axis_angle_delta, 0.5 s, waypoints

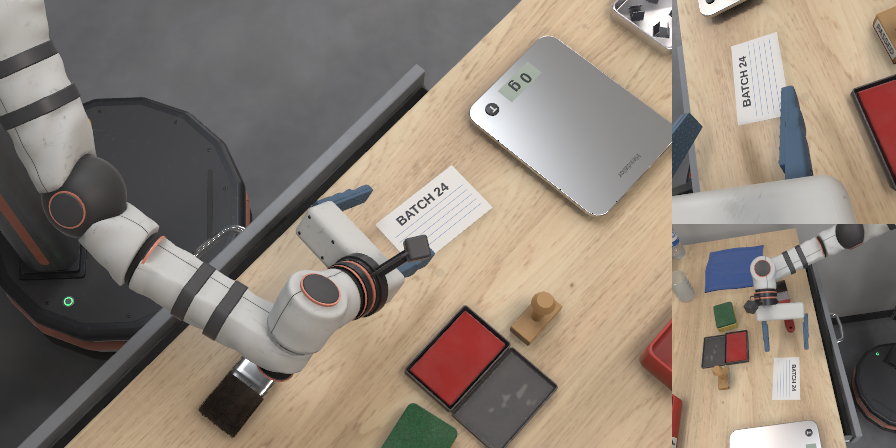R 513 -388 964, 61 50 -61, 63 -77 0, 96. Camera 416 -849 2182, 0 38 -92, 100 -3 -1

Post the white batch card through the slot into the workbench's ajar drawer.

position: 1.0 1.1 -4.9
